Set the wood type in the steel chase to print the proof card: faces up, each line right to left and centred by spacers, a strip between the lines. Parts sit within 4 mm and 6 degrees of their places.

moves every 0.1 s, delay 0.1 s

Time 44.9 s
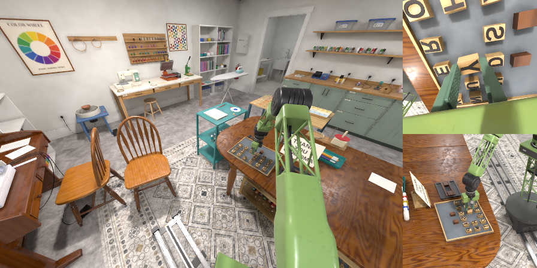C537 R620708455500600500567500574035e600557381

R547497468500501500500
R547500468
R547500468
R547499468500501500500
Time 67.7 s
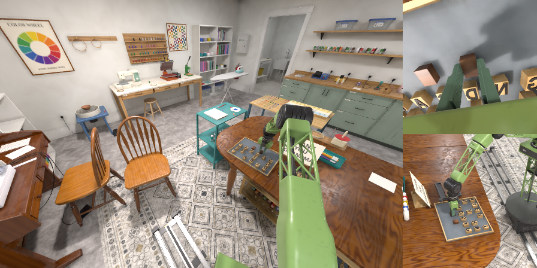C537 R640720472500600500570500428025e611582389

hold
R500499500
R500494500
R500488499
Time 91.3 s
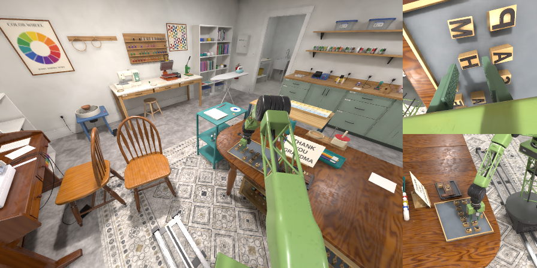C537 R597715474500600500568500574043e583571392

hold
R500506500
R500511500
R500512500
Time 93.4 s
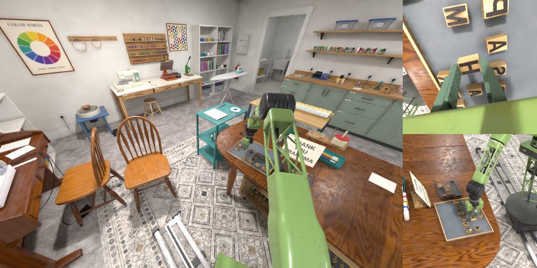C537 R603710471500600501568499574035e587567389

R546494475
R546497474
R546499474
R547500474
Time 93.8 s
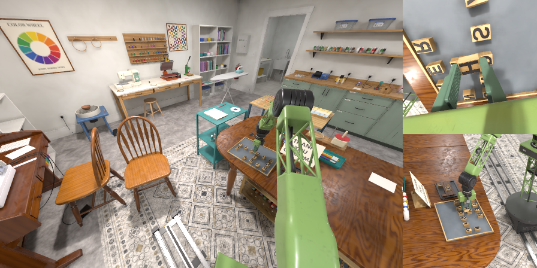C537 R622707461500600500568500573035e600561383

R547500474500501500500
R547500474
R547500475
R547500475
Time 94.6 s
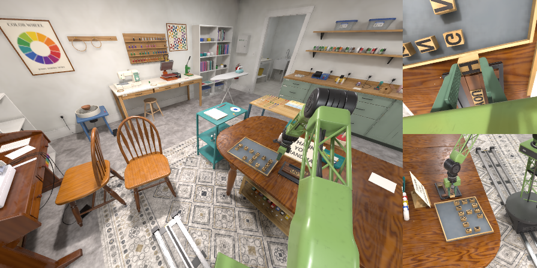C537 R662707439500600500569500572035e627557370

R546500474
R546501475
R546503475
R542505477500501499500
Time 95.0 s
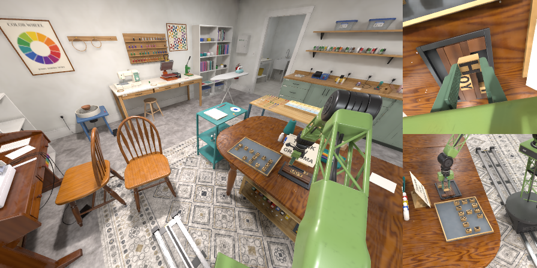C537 R682707427499600500570500572035e640558363

R536508480
R526510486
R516512492
R507508497
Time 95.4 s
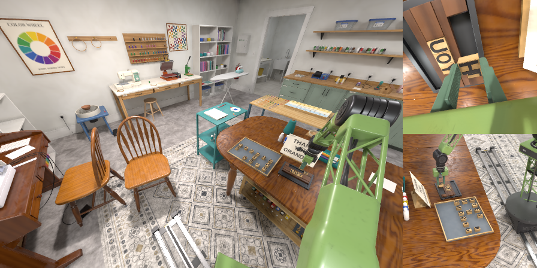C537 R697710419500600500570500571035e650561357

R502503499
hold
hold
R500507500
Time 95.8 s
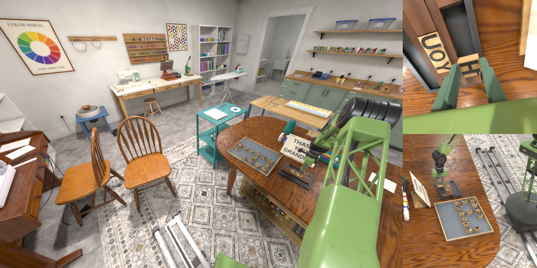C537 R699712418500600500570500571035e652562357

R499512500
R498511499
R497505498
R499505498
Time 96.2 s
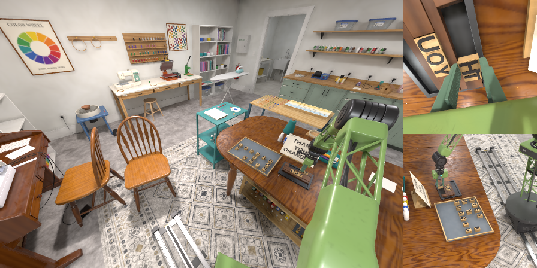C537 R698716418500600500570500571035e652565358

R500509499
R501508498
R502504498500500500510
R502502499500500500505
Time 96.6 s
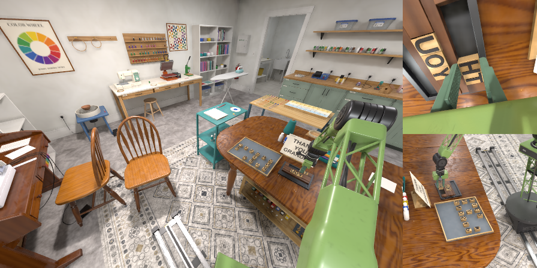C537 R698719417500600500570500571035e653566359

hold
hold
hold
hold
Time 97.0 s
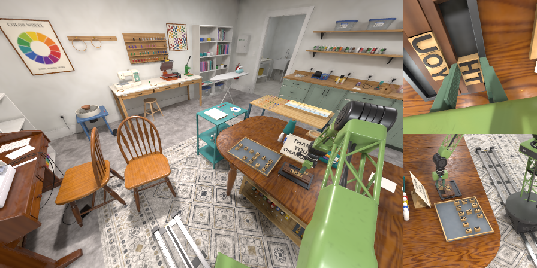C537 R699719417500600500570500571040e653567359

R500499500
R500494500
R498488500
R493485501500500500503
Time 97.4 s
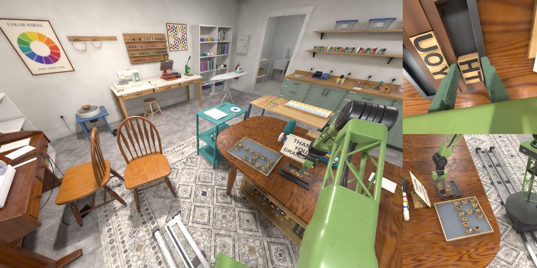C537 R699718417500600500570500571040e653566358

R485486503
R472489506
R459491508500499500500
R450494509
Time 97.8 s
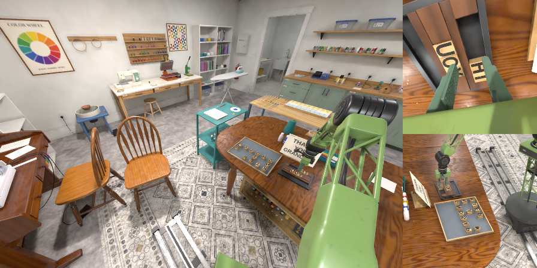C537 R690712419500600500570499571043e648560359

R447496510500499500500
R447499510
R447500510499499501500
R447500510
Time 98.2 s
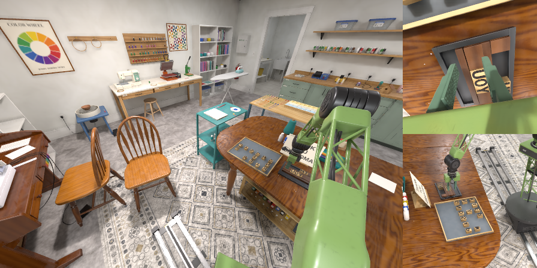C537 R668711423501600500569499572043e635554364

R446499510500499500500
R446500510
R447500510500499500500
R447501510500499501500
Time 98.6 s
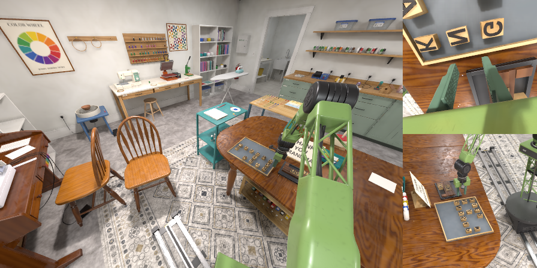C537 R645711427501600500568499573043e620551369

R448502510500499501500
R452503509
R459505508500499500500
R471507506
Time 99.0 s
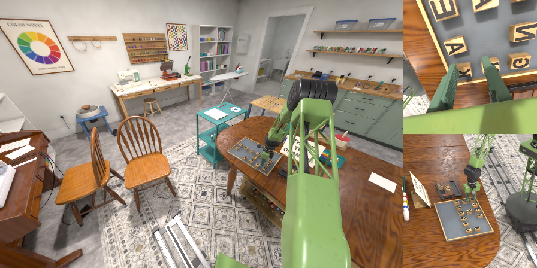C537 R623712431500600500567500574043e606549374

R482508503
R492506501
hold
hold
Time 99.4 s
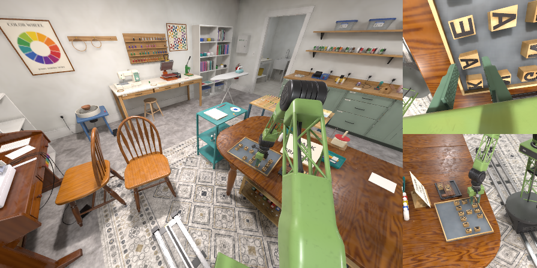C537 R617714433500600500567500574043e600551377

hold
R500506500
R500512500500499500500
R500513500
R500508500
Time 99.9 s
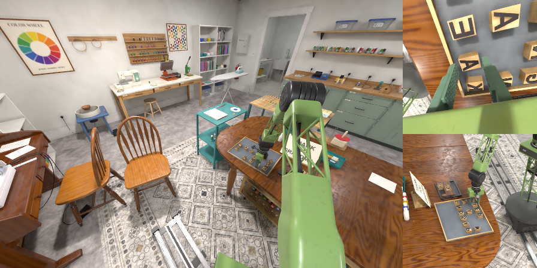C537 R617717433500600500567500575043e600553378

hold
hold
R500500500500500500479
hold
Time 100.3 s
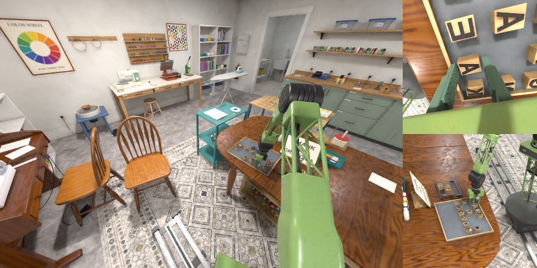C537 R617719433500600500566500575043e600554379

hold
hold
R500499500
R500494500
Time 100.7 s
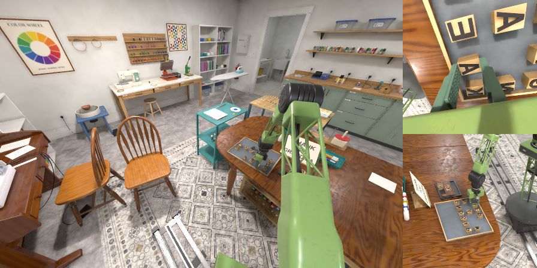C537 R617719433500600500566500575035e600555379

R501488500
R506482499
R514479498500501500500
R527481497
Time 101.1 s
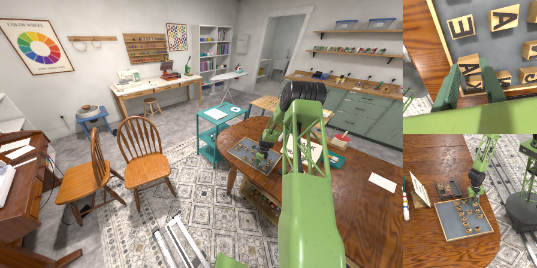C537 R618715432500600500566500575035e601551377

R539485495
R547490494500501500500
R550493494
R550497494500501500500
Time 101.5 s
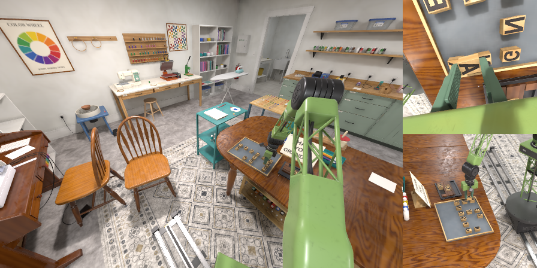C537 R633708431500600500567500574035e610548371

R551500494
R550500493500501500500
R551500494
R550500493
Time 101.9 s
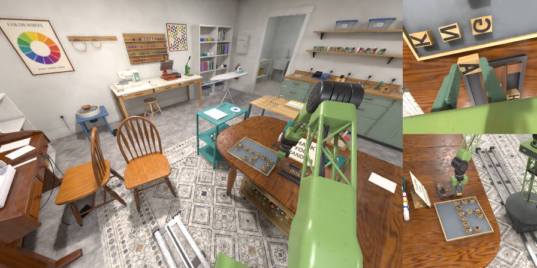C537 R654707428500600500568500573035e624550367

R550501494500501499500
R550501494
R550503494500501500500
R546505494500501500500
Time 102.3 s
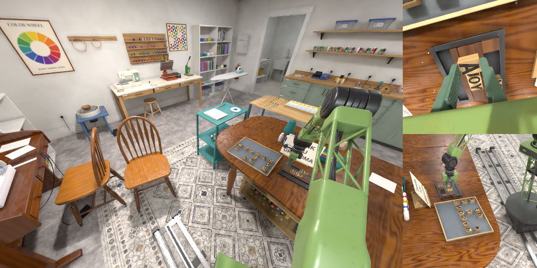C537 R676707425500600500569500572035e637555363

R539508495
R527511497
R517512498
R507508499500501500500
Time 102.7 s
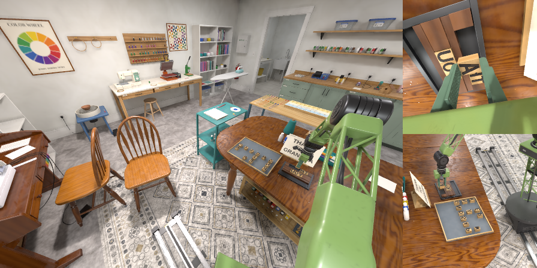C537 R692710423500600500570500572035e647561360

hold
R500499500
hold
R500502500
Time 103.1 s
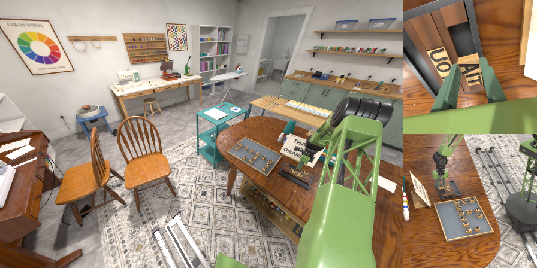C537 R694712422500600500570500571035e649563360

R500506500
R500511500
R499510499
R498507497
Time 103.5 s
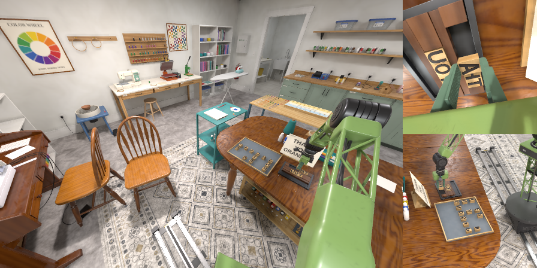C537 R694715422500600500570500571035e649565361

R498506497
R500509498
R501508499
R502504499500500499510
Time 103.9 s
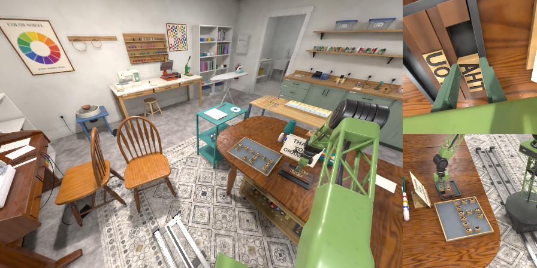C537 R694718422500600500570500571035e650567361

R501501499500500499505
hold
hold
R500499500
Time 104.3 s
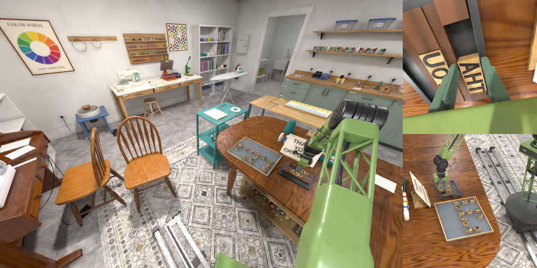C537 R694719421500600500570500571040e650567362

R500493500
R499488500
R494485501501500500503
R486487503
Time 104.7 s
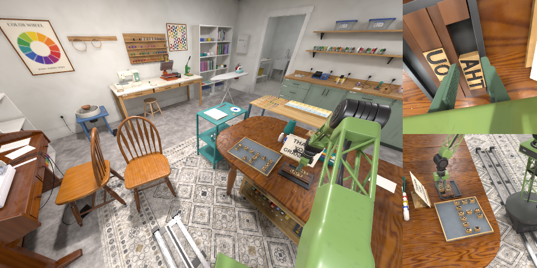C537 R694716421501600500570500571040e649565361

R473489506
R461491508
R452494510
R450496510
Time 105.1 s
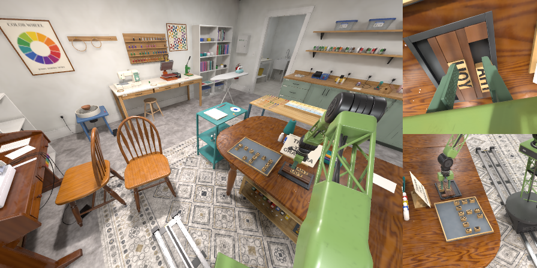C537 R681712424501600501570499571043e642559362

R449498510
R449500510
R449501510
R450501510
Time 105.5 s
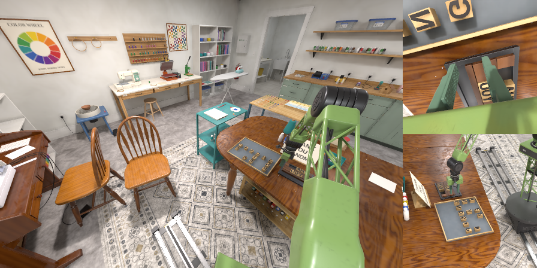C537 R659711428501600501570499571043e629554367

R454503509
R461505508
R472508506
R483508504
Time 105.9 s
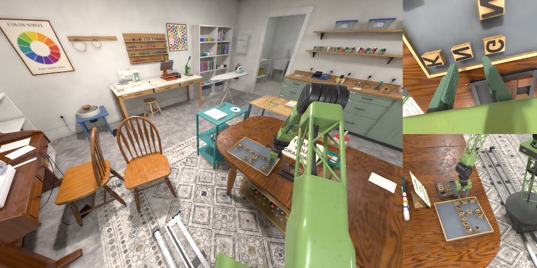C537 R641713432501600501570499571043e616553372

R492506502
R498502500
hold
hold
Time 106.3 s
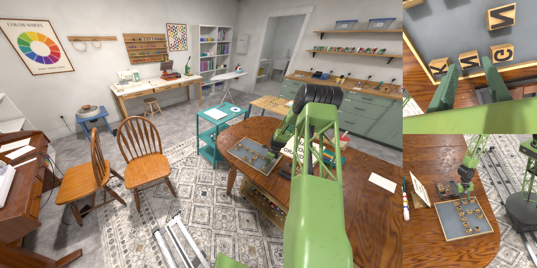C537 R638715433501600501570499571043e614554374

R500506500
R500511500
R500512500
R500508500
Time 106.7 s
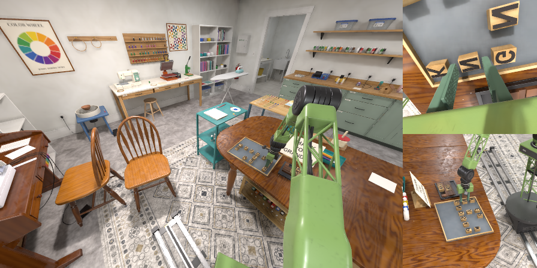C537 R638718433500600500570499571043e614556375

hold
hold
R500500500500500500479
R500500500
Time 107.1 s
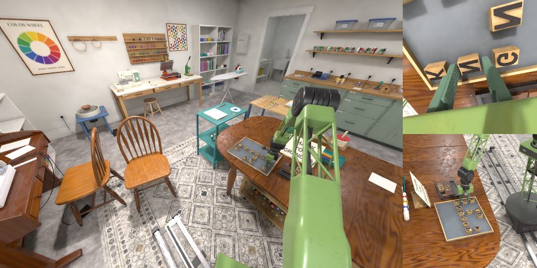C537 R638719433500600501570499571043e614557376

hold
hold
R500499500
R500494500
